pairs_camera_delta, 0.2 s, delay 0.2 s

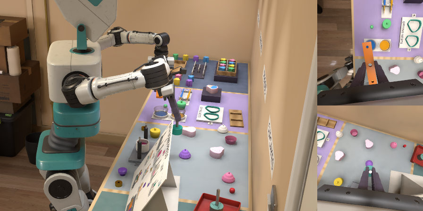R 84 52 1946, 31 87 38, -3 41 -91, 11. L 5 -82 2260, -4 91 41, 100 4 0, 32. Base. Camera 1049, 4 -91 -42

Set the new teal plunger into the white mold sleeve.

R: position x=-3 y=-1 z=-3 rotation rx=+0.2 ry=+0.1 rz=-0.3 grip=-11 | L: position x=-1 y=-1 z=-3 rotation rx=+0.2 ry=+0.1 rz=-0.2 grip=-31 | base forward=-66 left=+5 turn_left=-8.1
